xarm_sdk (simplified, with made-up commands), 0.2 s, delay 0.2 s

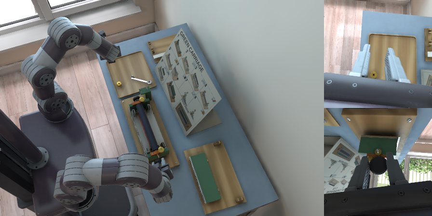R 386 -141 119, 18 70 -69, -97 0 -25, 33. L 346 434 196, 4 60 -80, 99 -10 -3, 31. Base. Camera 270 -590 1474, 14 45 -88, 94 -34 -2
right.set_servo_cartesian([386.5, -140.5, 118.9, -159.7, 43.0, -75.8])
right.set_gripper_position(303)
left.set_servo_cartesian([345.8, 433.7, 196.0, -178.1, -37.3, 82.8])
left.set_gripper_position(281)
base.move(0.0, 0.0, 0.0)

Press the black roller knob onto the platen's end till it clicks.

right.set_servo_cartesian([395.7, -135.5, 86.2, -159.9, 43.1, -75.8])
right.set_gripper_position(2)
left.set_servo_cartesian([346.1, 433.7, 195.9, -178.1, -37.2, 82.9])
base.move(-0.1, 0.2, 0.0)
